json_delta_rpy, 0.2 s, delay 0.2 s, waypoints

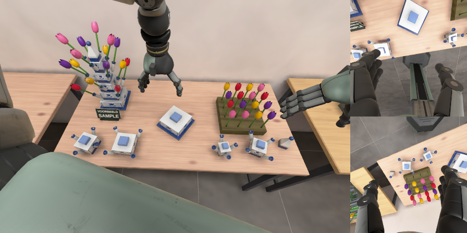R 491 -271 465, 0 0 -100, 0 100 0, 126, tips 0 -75 145, 23 74 147, 0 74 147, -23 74 147. L 482 200 430, 0 0 -100, 3 -100 0, 115, tips 0 68 145, 23 -65 147, 0 -65 147, -23 -65 147. Base. Head 19 55. Camera 123 22 828, 53 19 -82, 33 -95 0

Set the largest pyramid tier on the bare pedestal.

{"right": {"position": {"x": -0.3, "y": 0.5, "z": 0.4}, "rotation": {"roll": -0.1, "pitch": -0.1, "yaw": 0.0}}, "left": {"position": {"x": -15.9, "y": 28.7, "z": -37.8}, "rotation": {"roll": -0.1, "pitch": -0.2, "yaw": -1.5}, "grip": 0.78, "thumb": {"thumb_x": 0.0, "thumb_y": -8.0, "thumb_z": 0.0}, "index": {"index_x": 0.0, "index_y": 10.0, "index_z": 0.0}, "middle": {"middle_x": 0.0, "middle_y": 10.0, "middle_z": 0.0}, "ring": {"ring_x": 0.0, "ring_y": 10.0, "ring_z": 0.0}}}
